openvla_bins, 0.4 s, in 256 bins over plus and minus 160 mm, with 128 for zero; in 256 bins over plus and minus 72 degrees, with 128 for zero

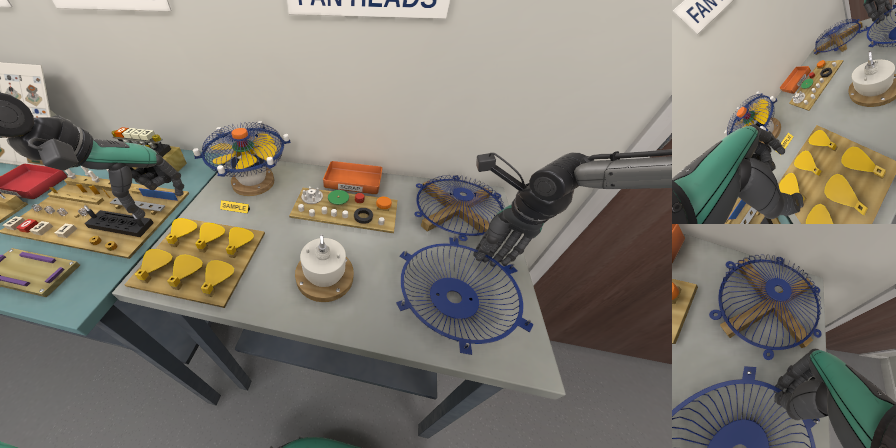R 303 63 584, -36 82 44, 55 -20 81, 0, tips 15 43 124, 22 53 126, 3 52 124, -13 47 121, -28 50 109. L -330 -44 524, 1 70 71, -60 57 -56, 40, tips 15 -9 124, 15 -85 125, 6 -43 74, -10 -40 66, -22 -39 60. Base. Head 13 42. Camera 512, -1 -70 -72

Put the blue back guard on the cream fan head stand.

110 95 100 128 128 128 0 128 128 128 128 128 128 128 128 129 129 126 127 128 128 128 128 128 128 128 128 128 107 128 128 128 128 128 128 128 128 128 128 128 128 128 128 128 128 128 128 128 128
